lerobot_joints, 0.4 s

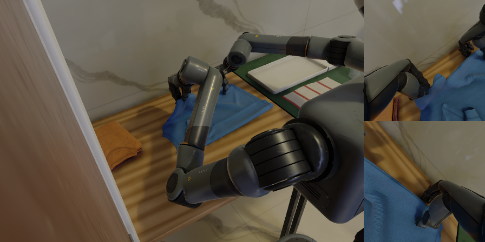R joints 65 36 -60 62 -121 55 -155, 697 -61 20, -5 -2 -100, 97 25 -6, 49, tips 17 14 124, 27 80 125, 6 79 125, -16 80 121. L joints 31 30 -28 112 15 -88 45, 623 146 121, 11 -1 -99, -99 -4 -11, 0, tips 13 -37 124, 23 -46 123, 6 -51 126, -13 -47 121. Torso joints 590. Base. Camera -167 512 766, 69 -30 -66, -48 -87 -10
{"right_j1.pos": 64.8, "right_j2.pos": 36.4, "right_j3.pos": -59.5, "right_j4.pos": 61.7, "right_j5.pos": -120.6, "right_j6.pos": 55.0, "right_j7.pos": -155.4, "right_grip.pos": 51, "right_thumb_x.pos": 17.0, "right_thumb_y.pos": 14.0, "right_thumb_z.pos": 124.0, "right_index_x.pos": 26.5, "right_index_y.pos": 79.7, "right_index_z.pos": 125.2, "right_middle_x.pos": 5.6, "right_middle_y.pos": 79.3, "right_middle_z.pos": 124.8, "right_ring_x.pos": -15.5, "right_ring_y.pos": 79.9, "right_ring_z.pos": 120.7, "left_j1.pos": 31.1, "left_j2.pos": 30.4, "left_j3.pos": -28.1, "left_j4.pos": 111.7, "left_j5.pos": 15.0, "left_j6.pos": -87.5, "left_j7.pos": 44.8, "left_grip.pos": 0, "left_thumb_x.pos": 13.4, "left_thumb_y.pos": -37.0, "left_thumb_z.pos": 123.8, "left_index_x.pos": 23.4, "left_index_y.pos": -45.7, "left_index_z.pos": 123.3, "left_middle_x.pos": 5.6, "left_middle_y.pos": -50.7, "left_middle_z.pos": 126.2, "left_ring_x.pos": -12.6, "left_ring_y.pos": -47.0, "left_ring_z.pos": 120.9, "t1.pos": 590.4, "forward.pos": 0.0, "left.pos": 0.0, "turn_left.pos": 0.0}

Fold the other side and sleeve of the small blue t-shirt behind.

{"right_j1.pos": 64.3, "right_j2.pos": 37.5, "right_j3.pos": -59.7, "right_j4.pos": 63.7, "right_j5.pos": -120.9, "right_j6.pos": 55.2, "right_j7.pos": -154.4, "right_grip.pos": 37, "right_thumb_x.pos": 17.1, "right_thumb_y.pos": 20.7, "right_thumb_z.pos": 124.0, "right_index_x.pos": 25.3, "right_index_y.pos": 70.3, "right_index_z.pos": 125.2, "right_middle_x.pos": 5.6, "right_middle_y.pos": 71.8, "right_middle_z.pos": 124.8, "right_ring_x.pos": -15.3, "right_ring_y.pos": 72.5, "right_ring_z.pos": 120.7, "left_j1.pos": 31.1, "left_j2.pos": 30.4, "left_j3.pos": -28.1, "left_j4.pos": 111.7, "left_j5.pos": 15.0, "left_j6.pos": -87.5, "left_j7.pos": 44.8, "left_grip.pos": 0, "left_thumb_x.pos": 21.3, "left_thumb_y.pos": -71.4, "left_thumb_z.pos": 107.6, "left_index_x.pos": 21.7, "left_index_y.pos": -29.2, "left_index_z.pos": 114.9, "left_middle_x.pos": 5.6, "left_middle_y.pos": -37.6, "left_middle_z.pos": 119.3, "left_ring_x.pos": -12.1, "left_ring_y.pos": -47.0, "left_ring_z.pos": 120.9, "t1.pos": 590.4, "forward.pos": 0.0, "left.pos": 0.0, "turn_left.pos": 0.0}
